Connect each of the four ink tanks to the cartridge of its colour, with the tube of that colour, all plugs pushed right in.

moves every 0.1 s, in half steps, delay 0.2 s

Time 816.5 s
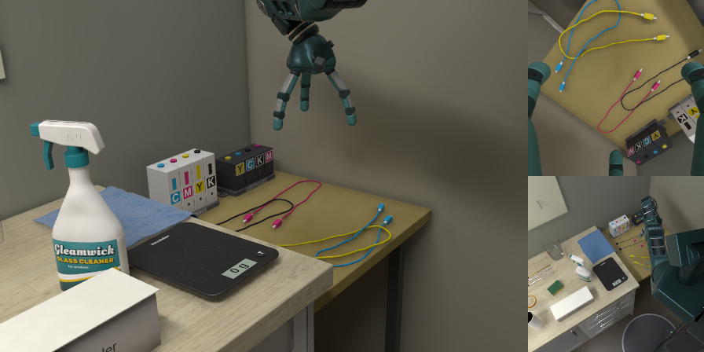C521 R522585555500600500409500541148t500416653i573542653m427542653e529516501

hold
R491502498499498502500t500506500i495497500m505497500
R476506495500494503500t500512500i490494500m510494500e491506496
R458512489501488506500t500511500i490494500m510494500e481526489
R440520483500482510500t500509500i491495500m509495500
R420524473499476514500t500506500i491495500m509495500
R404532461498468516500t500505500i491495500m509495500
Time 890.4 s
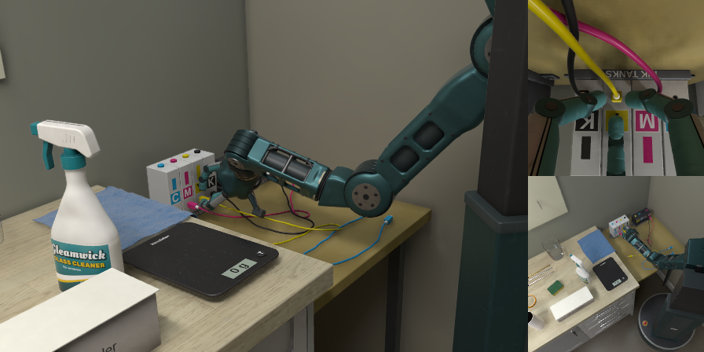C521 R465637581436557552423459450027t500478653i519511652m480511653e548610517

R560466452499460494500i498499500
R564474450499450494500m501499500
R562482449498446493500
R561488448498444493500
R558492448500442493500
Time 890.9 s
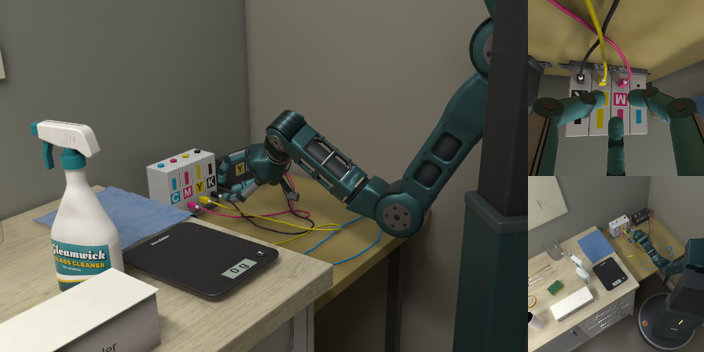C521 R480628568425560529441462429029t500478652i520512653m480511653e562619513

R556496447500442493500
R558500446498444493500
R554506448498450493500
R547512453499456494500
R537516457498466496500
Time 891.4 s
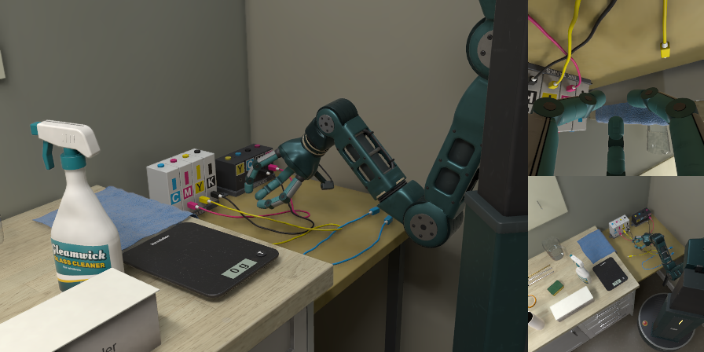C521 R496627553425565488482463409028t500478652i520512653m481511653e575624512

R527520463500476497500
R516520475500486497500
R508520486498494499500
R500516493
R498510496
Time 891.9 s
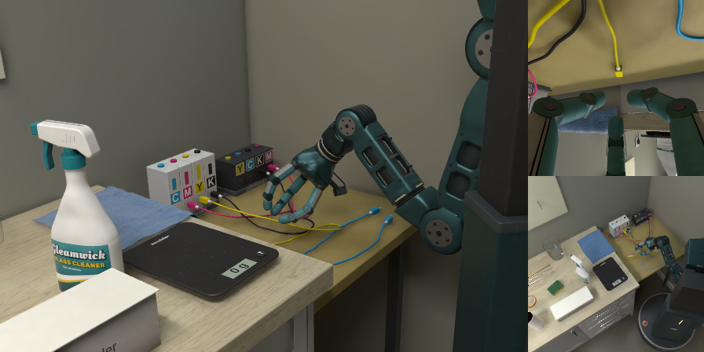C521 R503632543432567471503463407028t500478652i520511653m481511653e583626509

R498504499
hold
hold
R486504495500498500500
R471510489500494500500
R457522483500490500500
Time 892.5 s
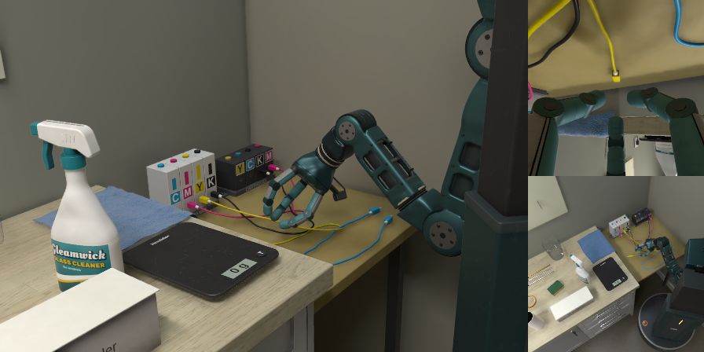C521 R503634542432567470504463407028t500478652i520511653m481511653e583627507

R450534480500488500500
R456540482502490501500
R468538486502492501500i499499500m501499500
R483532490t500504499i494497498m505497498
R491526496t500502500i498499500m501499500
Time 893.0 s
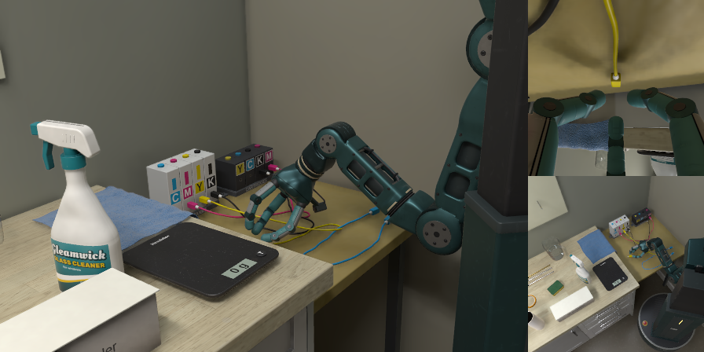C521 R493640538435567465512463408028t500478652i520511653m481511653e580626508

R497520498t500504499i495497498m504497498
R498512499t500501501i499499501m501499501
R500506500t500503501i496498501m503498501
Rt500502501i497498501m503498501
Rt500503501i496498500m504497500
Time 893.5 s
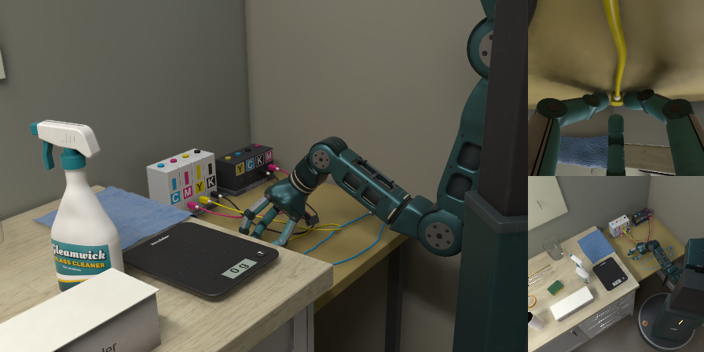C521 R490647536435567464513463408019t500483651i515509652m485509652e581626507

Rt500501500i498499499m502499499
Rt500503498i494496496m505497497
Rt500506496i489494493m509495494
R501504498t500508496i487493493m510494494
hold
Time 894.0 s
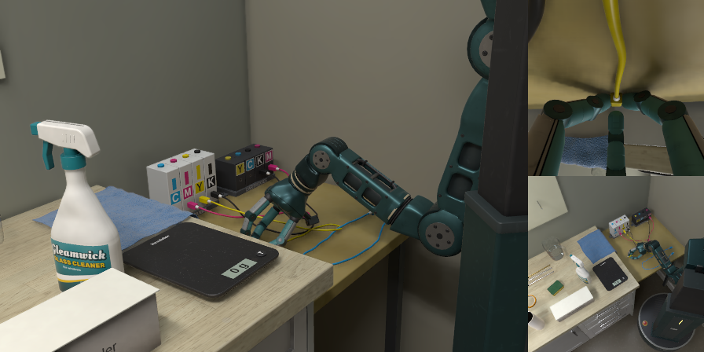C521 R490647536435567464513463408012t500485652i513508653m489507652e581626507

R501496498
R502490501m502499499
R500476507t500507497i491494495m499500501
R501466518t500505498i493496496m497502502
R503462540498508499500i493495496
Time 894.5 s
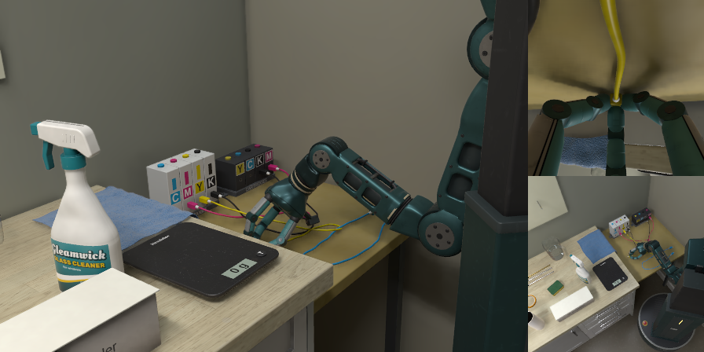C521 R490646536435567464513463408004t500486652i512507652m497502647e580626507

R505464561496518495500m498501501
R506468579495532494500t500503498i496497498m497502501
R506474589495544494500t500504498i496497498m498501501
R507480588495550494500i496497498
R507486582496550495500t500505498i494496497m501499500
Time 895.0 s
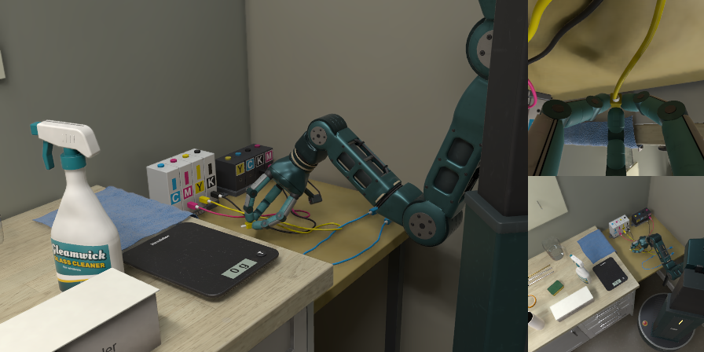C521 R491637549432568471500461408007t500485652i512507652m494504649e575624514

R506490579498550496500t500506498i493495496m502499499
R505494578500552497500t500507497i492494495m504498498
R500496577503552500500t500508497i490493495m504498498
R500498577506550499500t500506497i492494496m502499499
R499502579506550499500i493495496m499500500
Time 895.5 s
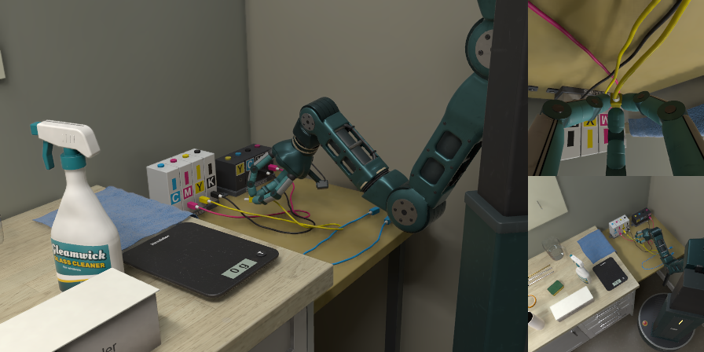C521 R492633573429570502457458420007t500486652i512507652m494503649e569620520

R497504582507550500500i493495496
R496508579509544502500i492494495m500500499
R494510572509536502500t500507497i491493495m502499499
R490512560506524502500t500508496i489493494m503498498
R490514547504514501500i490493494
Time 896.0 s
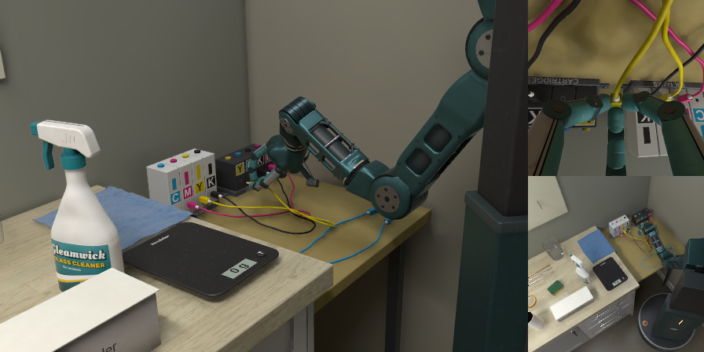C521 R492634596437569537426462445006t500486652i512507652m495503648e561615526

R491514533t500507497i492494495m500500501
R492510521t500505498i493495496m498501502
R493508512i493495496
R495504506i494495496
R496502502t500504498i496496497m498501501
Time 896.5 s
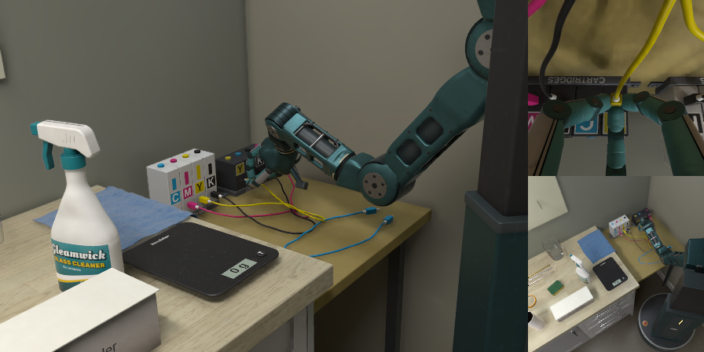C521 R489638608442567547420463453006t500486652i512507652m496502648e557610531

Rt500503498i497496498m497502501
Ri497496498
Ri496496498
Ri497496498
R500502500500498500500i497496498
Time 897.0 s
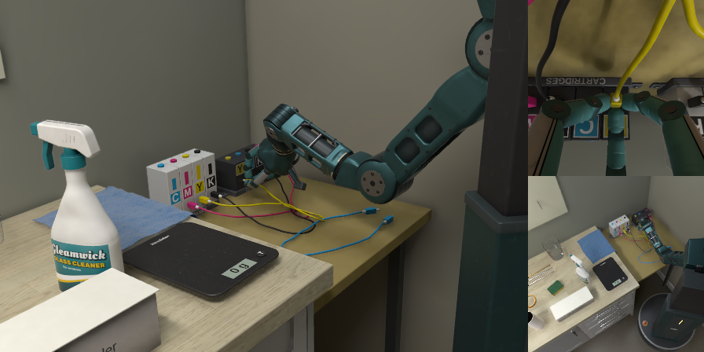C521 R489638608442567547420463453009t500485651i513507652m493504649e556610531

R499502502500496500500i497496498
R496502505500496500500i497496498
R494500505i497496498
R494500505i497496498
R494500505i496496498
